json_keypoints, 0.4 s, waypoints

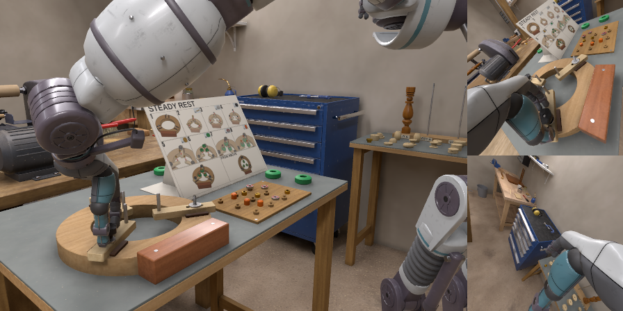R 598 53 573, 0 0 -100, 100 0 0, 119, tips 21 -14 152, 30 130 154, 6 130 155. L -251 869 81, -1 -1 -100, -99 -14 1, 50, tips 22 -23 153, 33 -93 155, 9 -94 154. Base. Camera -887 663 373, 97 -5 -24, -5 -100 0
{"right": {"points": [598.2, 53.5, 693.0, 528.9, 53.3, 572.9, 667.9, 53.4, 573.2], "thumb": [21.3, -13.6, 151.9], "index": [30.0, 129.6, 153.6], "middle": [5.7, 130.3, 154.5]}, "left": {"points": [-249.8, 869.4, 200.8, -285.9, 863.6, 81.3, -216.4, 873.6, 80.4], "thumb": [21.6, -22.8, 153.4], "index": [33.5, -93.1, 154.5], "middle": [9.0, -93.8, 154.1]}, "base": [0.0, 0.0, 0.000]}

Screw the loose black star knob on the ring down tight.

{"right": {"points": [598.9, 53.4, 693.0, 529.4, 53.4, 573.0, 668.4, 53.4, 573.0]}, "left": {"points": [-251.4, 867.2, 202.5, -271.1, 841.3, 82.2, -230.6, 895.5, 82.9], "thumb": [21.6, -25.8, 153.4], "index": [33.4, -90.5, 154.6], "middle": [9.0, -91.8, 154.1]}, "base": [0.1, 0.0, 0.000]}
